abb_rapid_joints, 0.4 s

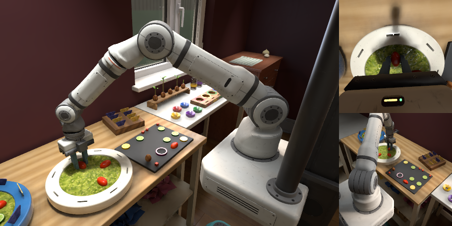R joints -38 55 79 0 46 37, 559 398 853, -1 0 -100, 1 -100 0, 27. Torso joints 545. Base. Camera -101 689 1406, 56 -69 -45, -77 -64 3
MoveAbsJ [-38.5,55.5,79.4,0.4,45.6,37.4], vmax, fine, tool0;
g_MoveTo 27.3;
Set_torso [544.6];
Set_base [0.0,0.0,0.0];

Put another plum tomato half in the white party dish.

MoveAbsJ [-38.4,55.2,79.5,0.4,45.7,37.4], vmax, fine, tool0;
g_MoveTo 36.3;
Set_base [0.1,0.1,0.0];
